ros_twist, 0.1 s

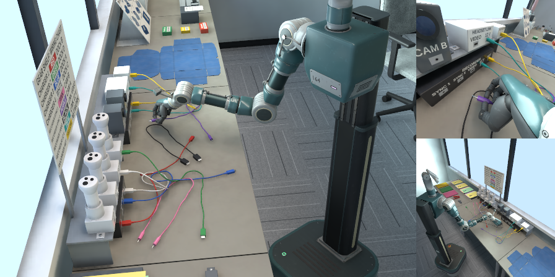R 410 -620 47, 44 -10 -89, -23 -97 0, 0, tips 18 35 106, 20 56 107, 7 43 65, -10 41 58, -21 40 53. Base. Camera 1193 981 1168, -45 -69 -57, -82 57 -5

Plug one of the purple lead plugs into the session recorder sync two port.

twist: {linear: {x: 0.006, y: -0.027, z: 0.042}, angular: {x: 0.01, y: 0.00, z: -0.39}}
gripper: {position: 0.000}
thumb: {thumb_x: 0.000, thumb_y: 0.000, thumb_z: 0.000}
index: {index_x: 0.000, index_y: 0.000, index_z: 0.000}
middle: {middle_x: 0.000, middle_y: 0.005, middle_z: -0.016}
ring: {ring_x: 0.001, ring_y: 0.008, ring_z: -0.014}
little: {little_x: 0.000, little_y: 0.000, little_z: 0.000}
cmd_vel: {linear: {x: 0.000, y: 0.000}, angular: {z: 0.00}}
